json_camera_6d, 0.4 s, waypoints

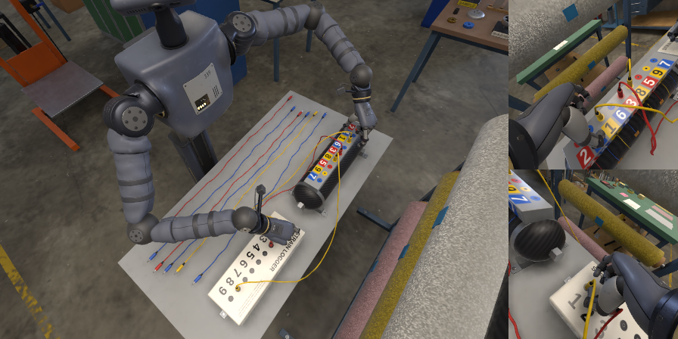R 105 209 902, 15 29 95, 95 22 -22, 12, tips 17 28 107, 18 66 108, 6 44 72, -10 40 66, -22 40 57. L 376 -123 973, -16 62 77, -48 -73 49, 43, tips 13 -7 120, 15 -88 121, 6 -43 74, -10 -41 64, -22 -39 59. Base. Camera 978, -8 -52 -85
{"right": {"position": [0.105, 0.209, 0.902], "rotation": [0.268, -0.932, 0.243, 0.952, 0.217, -0.217], "gripper": 0.012, "thumb": [0.017, 0.028, 0.107], "index": [0.018, 0.066, 0.108], "middle": [0.006, 0.044, 0.072], "ring": [-0.010, 0.040, 0.066], "little": [-0.022, 0.040, 0.057]}, "left": {"position": [0.376, -0.123, 0.973], "rotation": [-0.865, 0.294, -0.408, -0.478, -0.732, 0.486], "gripper": 0.043, "thumb": [0.013, -0.007, 0.120], "index": [0.015, -0.088, 0.121], "middle": [0.006, -0.043, 0.074], "ring": [-0.010, -0.041, 0.064], "little": [-0.022, -0.039, 0.059]}, "base": [0.000, 0.000, 0.000]}

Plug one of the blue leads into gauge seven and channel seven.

{"right": {"position": [0.066, 0.211, 0.855], "rotation": [0.297, -0.915, 0.274, 0.945, 0.241, -0.220], "gripper": 0.011, "thumb": [0.017, 0.028, 0.107], "index": [0.018, 0.065, 0.108], "middle": [0.006, 0.044, 0.074], "ring": [-0.010, 0.040, 0.066], "little": [-0.022, 0.040, 0.059]}, "left": {"position": [0.381, -0.172, 0.957], "rotation": [-0.857, 0.340, -0.388, -0.502, -0.721, 0.477], "gripper": 0.045, "thumb": [0.015, -0.006, 0.120], "index": [0.015, -0.088, 0.121], "middle": [0.006, -0.043, 0.074], "ring": [-0.010, -0.041, 0.066], "little": [-0.021, -0.039, 0.059]}, "base": [0.000, 0.000, 0.000]}
